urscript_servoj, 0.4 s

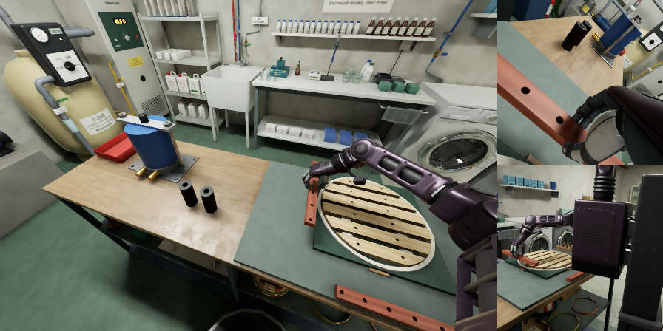R joints 79 49 -85 77 115 -62 -59, 545 -187 117, 0 0 -100, 23 97 0, 25, tips 13 20 104, 19 58 105, 5 58 105, -8 35 48, -18 35 43. Torso joints 635. Base. Head 6 43. Camera 135 8 582, 73 7 -68, 10 -99 0
servoj([1.3744, 0.8599, -1.4919, 1.3364, 1.9997, -1.0833, -1.0257])
rq_move(175)
set_thumb([0.013, 0.020, 0.104])
set_index([0.019, 0.058, 0.105])
set_middle([0.005, 0.058, 0.105])
set_ring([-0.008, 0.035, 0.048])
set_little([-0.018, 0.035, 0.043])
set_torso([0.635])
set_base([0.000, 0.000, 0.0000])
set_head([0.1014, 0.7476])

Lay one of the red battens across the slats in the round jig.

servoj([1.3753, 0.8670, -1.4919, 1.3480, 1.9981, -1.0807, -1.0214])
rq_move(222)
set_thumb([0.014, 0.036, 0.101])
set_index([0.019, 0.050, 0.103])
set_middle([0.004, 0.050, 0.103])
set_little([-0.018, 0.035, 0.042])
set_base([-0.020, -0.051, 0.0477])
